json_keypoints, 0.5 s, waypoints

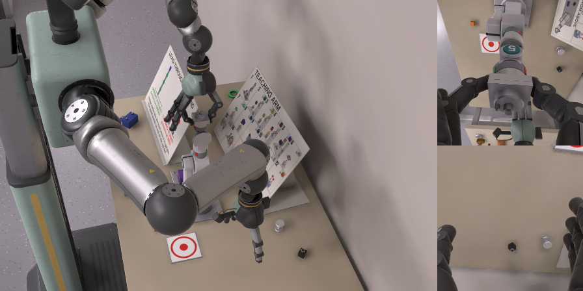R 417 -407 200, 0 1 -100, -15 99 1, 126, tips 0 -74 144, 23 72 147, 0 72 146, -23 72 147. L 368 -118 379, -2 -22 -98, 100 -4 -1, 32, tips 0 25 144, 23 -89 140, 0 -24 145, -23 -82 143. Base. Camera 63 -1231 1432, 22 67 -71, 96 -28 3
{"right": {"points": [417.1, -407.3, 320.4, 428.3, -478.8, 200.0, 406.6, -334.3, 200.9], "thumb": [0.0, -73.6, 144.5], "index": [23.0, 71.7, 146.6], "middle": [0.0, 71.5, 146.5], "ring": [-23.0, 72.3, 146.5]}, "left": {"points": [370.3, -91.4, 496.3, 393.6, -118.7, 378.9, 342.0, -116.5, 379.5], "thumb": [0.0, 25.3, 143.5], "index": [23.0, -89.1, 140.0], "middle": [0.0, -24.1, 144.8], "ring": [-23.0, -82.5, 143.5]}, "base": [0.0, 0.0, 0.000]}

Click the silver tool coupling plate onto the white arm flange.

{"right": {"points": [417.5, -407.5, 320.1, 428.6, -478.8, 199.7, 407.0, -334.8, 200.5], "thumb": [0.0, -73.5, 144.5], "index": [23.0, 72.2, 147.0], "middle": [0.0, 71.9, 146.3], "ring": [-23.0, 72.1, 146.6]}, "left": {"points": [370.2, -91.8, 498.7, 386.9, -118.6, 381.4, 349.6, -117.0, 381.7], "thumb": [0.0, 1.0, 134.1], "index": [23.0, -85.8, 142.1], "middle": [0.0, 12.8, 128.0], "ring": [-23.0, -78.3, 145.0]}}
